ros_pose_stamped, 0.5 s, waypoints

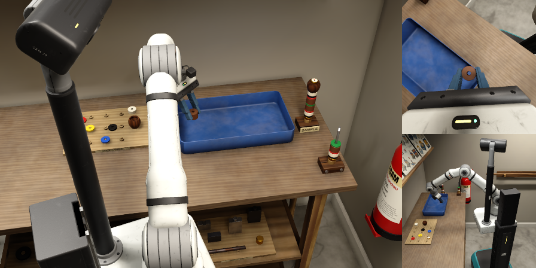R 301 522 162, 24 -42 -88, -87 -50 0, 30. Base. Camera -71 -582 1138, 25 69 -68, 93 -36 -2
pose: {position: {x: 0.3010, y: 0.5225, z: 0.1623}, orientation: {x: 0.839, y: -0.484, z: 0.214, w: 0.124}}
gripper: {position: 0.0303}
base: {forward: 0.0000, left: 0.0000, turn_left: 0.000}

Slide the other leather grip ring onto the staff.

pose: {position: {x: 0.4687, y: 0.4153, z: 0.1851}, orientation: {x: 0.829, y: -0.499, z: 0.216, w: 0.129}}
gripper: {position: 0.0000}
base: {forward: 0.0002, left: 0.0000, turn_left: 0.000}
